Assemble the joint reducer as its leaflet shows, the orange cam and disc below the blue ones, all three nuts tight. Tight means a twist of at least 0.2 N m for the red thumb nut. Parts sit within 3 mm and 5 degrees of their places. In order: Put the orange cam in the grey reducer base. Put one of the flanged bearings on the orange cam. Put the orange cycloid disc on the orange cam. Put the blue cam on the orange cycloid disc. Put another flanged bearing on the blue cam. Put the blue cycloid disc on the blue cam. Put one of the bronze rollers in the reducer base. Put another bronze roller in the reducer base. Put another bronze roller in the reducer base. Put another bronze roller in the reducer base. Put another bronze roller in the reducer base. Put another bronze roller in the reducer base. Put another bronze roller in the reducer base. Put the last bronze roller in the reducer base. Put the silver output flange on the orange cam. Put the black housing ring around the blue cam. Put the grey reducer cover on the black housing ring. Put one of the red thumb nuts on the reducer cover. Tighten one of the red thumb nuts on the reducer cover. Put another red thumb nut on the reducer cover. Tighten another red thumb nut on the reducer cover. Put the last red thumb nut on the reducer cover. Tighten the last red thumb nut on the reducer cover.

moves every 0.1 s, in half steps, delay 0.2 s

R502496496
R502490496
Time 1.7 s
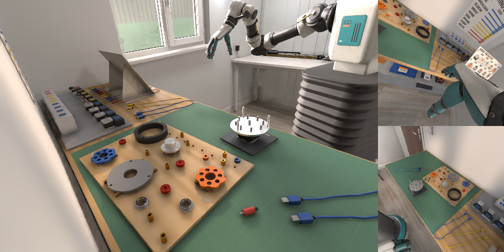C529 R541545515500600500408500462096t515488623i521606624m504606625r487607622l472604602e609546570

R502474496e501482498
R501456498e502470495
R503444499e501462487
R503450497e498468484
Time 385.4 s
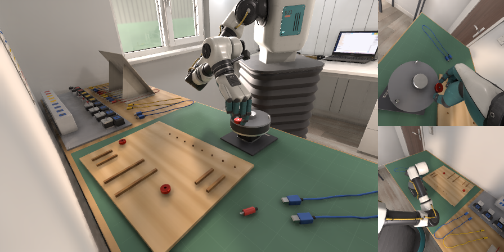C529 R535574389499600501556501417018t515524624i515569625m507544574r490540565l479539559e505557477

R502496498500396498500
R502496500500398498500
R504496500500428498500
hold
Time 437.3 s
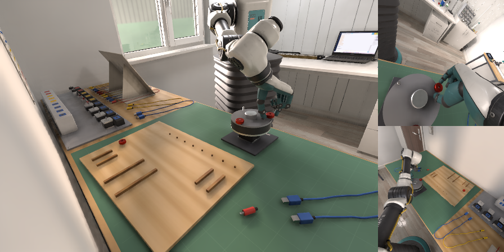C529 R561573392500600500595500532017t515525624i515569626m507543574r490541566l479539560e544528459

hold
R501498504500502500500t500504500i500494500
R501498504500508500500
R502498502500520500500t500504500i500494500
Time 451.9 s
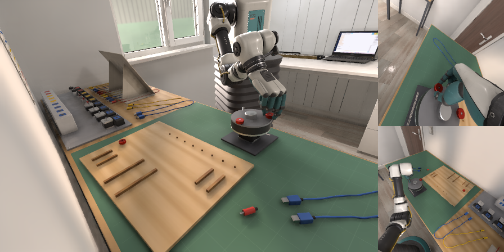C529 R560573392501600500516500401010t515529624i515564625m506543566r490540559l479540554e553564483

R502496502502614502500m500501497r500501498l500501498
R504496501502612502500
R504496501502612502500
R502496500502612502500i502489497m500501499r500501499l500501499
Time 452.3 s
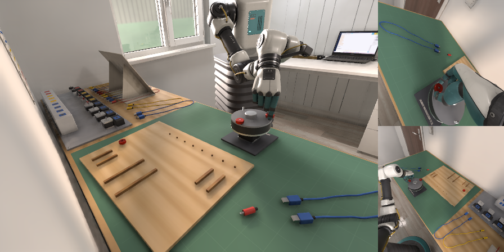C529 R560573392501600500449501414010t515529624i515564625m506544563r490541557l478541552e568560485

R502496502502610502500
R502496502500606502500
R502496500500588502500
R502496502502572500500
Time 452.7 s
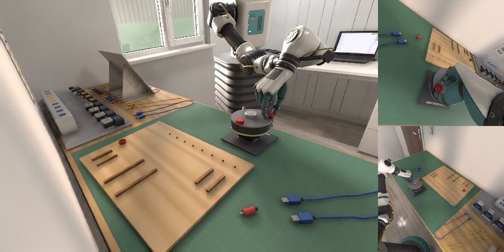C529 R561573392500600499402500482011t513529624i516564625m506545562r490542556l478542551e572547475

R502496502502560498500t505512497r499501499
R502496502500556498500
R502494502500538500500
hold
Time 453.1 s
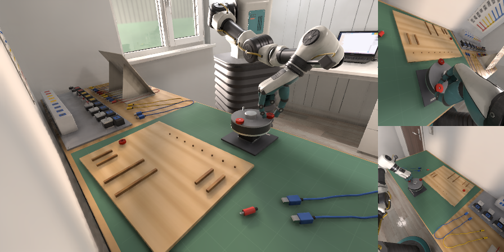C529 R561573392500600499402500521010t513529624i516564625m506545562r490543556l478542551e572531466

Rt506512496i501488496
hold
hold
R500496502500494498500t503507499i501493499
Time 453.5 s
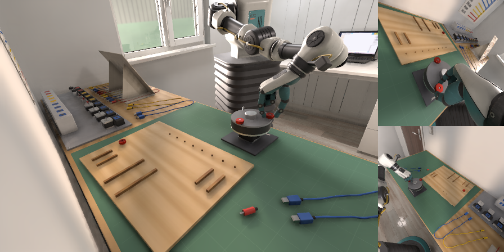C529 R561573392499600500404499527010t515530624i515564625m506545562r490543556l478542551e572527464

R500496502500486498500t499501500i500499500
R502496502500466498500t499498500i501502500
R502496502502444498500t499496500i501504500
R501498504502426500500
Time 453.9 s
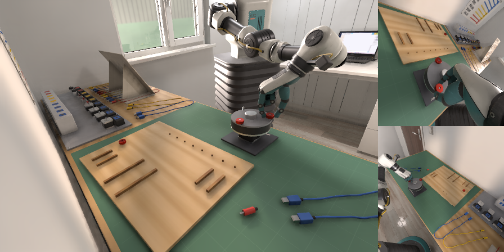C529 R561573392500600499401500517013t515528624i515566626m506545562r490543556l478542551e572533467

R501496504500414500500i500502500
R503498505500404500500m500499502r500499502l500499501
R501496504500398500500m500499507r500498504l500498504
R502498502500394500500t500499500i499500500m500498507r500499503l501497504
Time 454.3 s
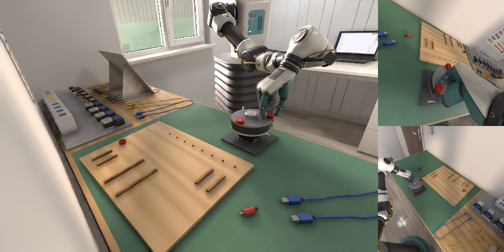C529 R561573392501600500409501459017t514525624i516569626m506545563r490543556l478542551e572550477

R500496502498392502500t501499500m500499507r500499506l501499505
R500496502498390500500m500500505
R502496502498392500500t501500500r500500504l500500502
R502496502500392500500m500500502r500500502l500500502
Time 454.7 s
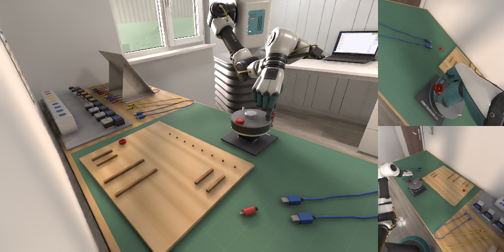C529 R560573392500600500462501407017t515524624i515569626m506543571r490541562l478539556e566561485

R502498502500392500500m500500502r500500502
R502498502500392498500l501500502
R502496502500392498500
R502494502500390498500r500499501
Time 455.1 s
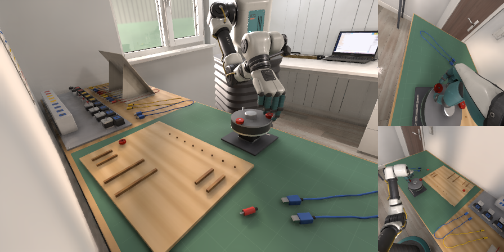C529 R560573392499600500546500411017t515524624i515569626m506543574r490541565l479539559e551563483

R502494502500390498500
R502496502502394498500
R501496504502396498500
R501494504502408498500
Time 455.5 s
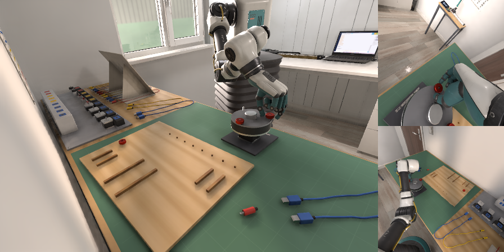C529 R561573392499600500591501459017t515524624i515569626m506543574r490540566l479539559e540553472

R501494504500426498500
R502494502500438500500
R502496502500444500500
R502494502500458500500
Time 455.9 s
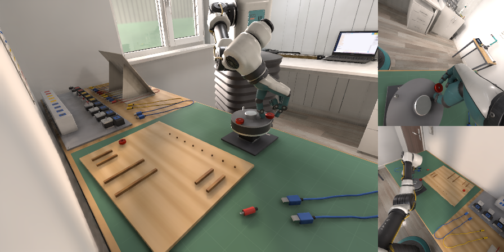C529 R560573392500600500598500519017t515524624i515569626m506543574r490540566l479539559e542537462

R501494504500480500500
hold
hold
hold
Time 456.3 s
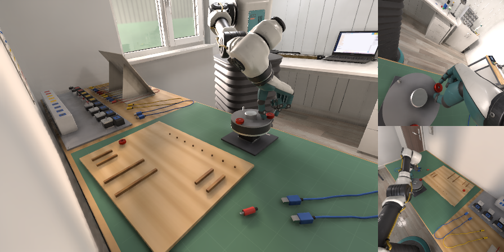C529 R561573392500600500594500533017t515524624i515569626m506543574r490540566l479539559e544528458

hold
R501498504500504500500t500504500i500494500
R501498504500508500500
R501498504500518500500t500504500i500494500
R501496504500530502500t500504500i500499499
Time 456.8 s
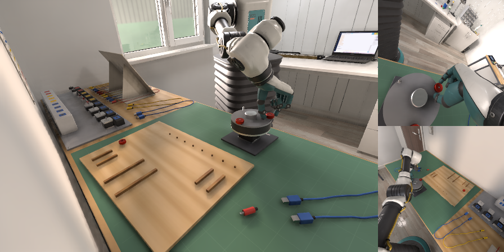C529 R560573392500600500595500531014t515526624i515567626m506543574r490540566l479539559e544529459

R501496504500550500500
R502498502498568500500t501502500i501493499
R502498502498580500500t501506498i501487497m500500498r500501498l500500499
R501498504500592500500t502511497i502483496m500500497r500500497l500500497
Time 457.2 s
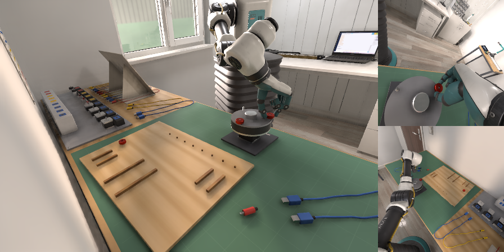C529 R560573392500600500600500504011t514529624i515567626m506543574r490540566l479539559e540543465

R501498504502606500500t502513496m500500497l501500497
R501498504500612500500t503512497m500500497r500500497
R502496502500612500500m500500497r500500497l501501498
R502496502500612502500m500500497l500500498
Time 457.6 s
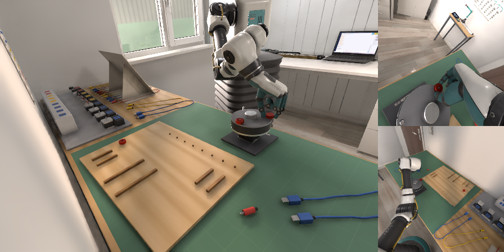C529 R560573392500600500574500433010t514529624i515564626m506543571r490540563l479539556e542559477

R502498502500614502500m500500497r500500497l500500498
R504498503500614502500m500500497l500500498
R504498503502614502500
R504496503502612502500m500500497r500501498l500501498
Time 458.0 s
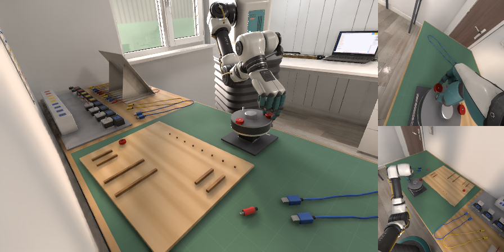C529 R560573392501600500514500401010t514528624i515563626m506544568r490540560l479539554e558564485

R504496503501612504500
R504496501501614504500
R504496501502612502500i502487496m500501498r500501498l500501499
R504496501502608502500
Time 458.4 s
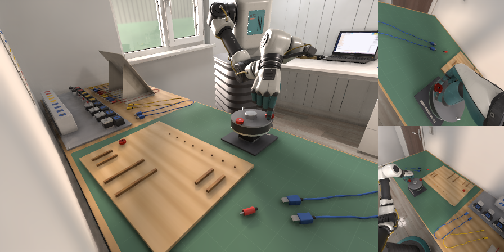C529 R560573392501600500431500428011t514528624i515563626m507544564r490541558l478541552e570557483

R504496501502602502500
R504496501502586502500t504513496r500502499
R504496503502570500500
R504496503502560500500
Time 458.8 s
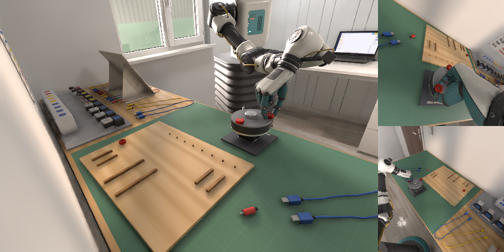C529 R560573392500600499400500490011t513528624i515563626m507545563r490542556l478541551e572543472

R504494503502554500500
R504494503502536500500
R502494502
Rt505512497
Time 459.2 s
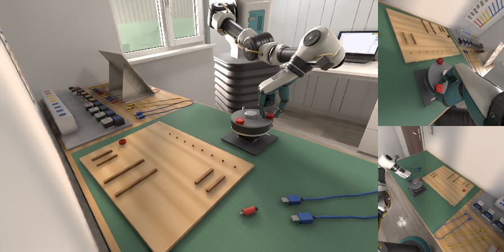C529 R560573392500600500404500526010t513529624i515563626m507545563r490543556l478541551e572527464

hold
hold
R502496502500494500500t502506499i501493499
R502496502500486500500t499500500i500500501
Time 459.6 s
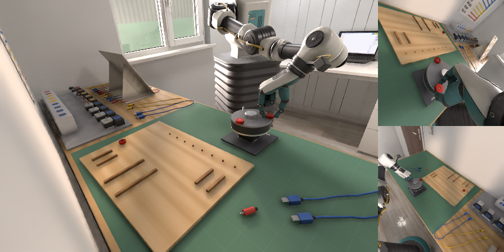C529 R560573392500600500404500528011t514529624i515563626m507545563r490543556l478541551e572527464

R504496501500466500500t500498500i500502500
R504496503502444500500t500496500i500504499
R503496505502426500500t500496500i500503499
R503496505500414500500t500498500
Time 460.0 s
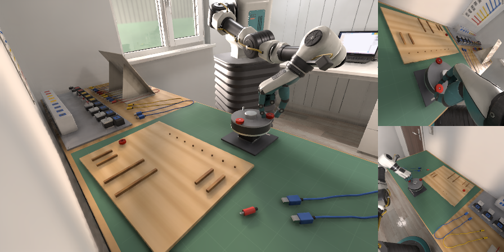C529 R560573391500600500401500512014t514527624i515566626m507545563r490543556l478541551e572537469

R501496504500404500500i500503500m500499504r500498504l500499501
R499496504500396500500t501501500i500502500m500498507l501498505
R500496502500392500500i500501500m500499509r500498507l500499504
R500496502498392500500m500500503l500499503
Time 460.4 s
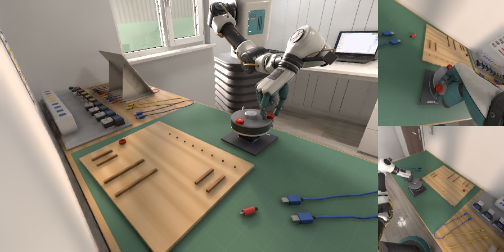C529 R561573392500600501413501451018t514524624i515569626m507544565r490542558l478541552e571554480

R502496502498392500500m500500502l500500502
R502496502498392500500m500500502r500500502
R502496502500392500500r500500502l501500502
R502496502500392500500m500500502
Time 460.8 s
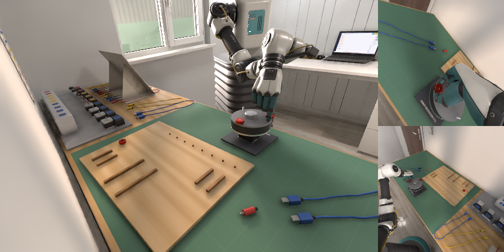C529 R560573392500600500480500402017t514525624i515570626m507543571r490541563l478540556e563563485

R502496502500390500500m500501502r500500502l500500502
R504496503500392498500l500500502
R502496502500392498500
R502496502500392498500
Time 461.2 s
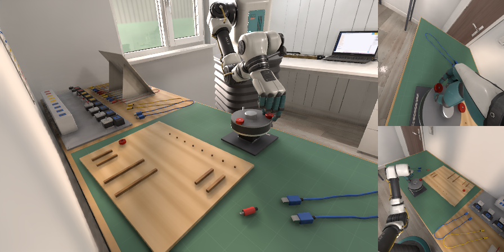C529 R560573392499600500555500416017t514525624i515570626m507543574r490541566l478539559e547562481

R500494502502392498500
R502494502502396498500
R501494504502408498500
R501494504500424498500
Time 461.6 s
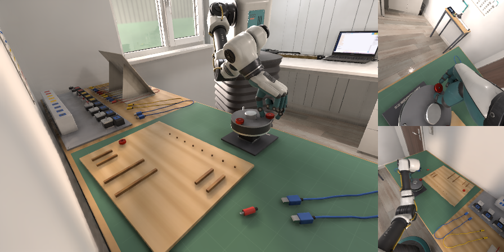C529 R560573392499600500597501476017t514525624i515570626m507544574r490541566l479539559e540549469

R501494504500440498500
R502494502500446500500
R501496504500458500500
R503496505500478500500
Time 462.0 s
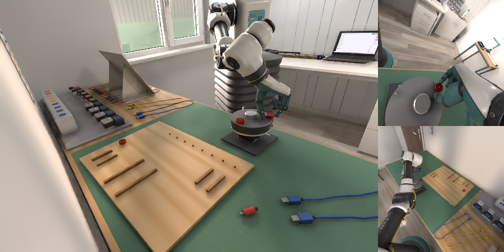C529 R560573392500600500597500523017t514525624i515570626m507544574r490541566l479539559e543533460

R501496504
hold
hold
hold
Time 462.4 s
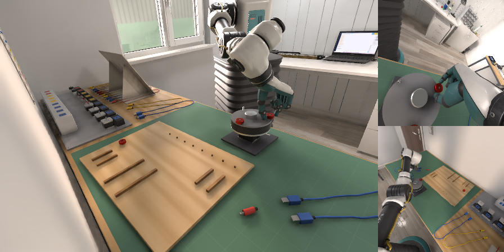C529 R561573392501600500594499533017t514525624i515570626m507544574r490541566l479539559e544528458

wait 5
R501496506
hold
hold
hold
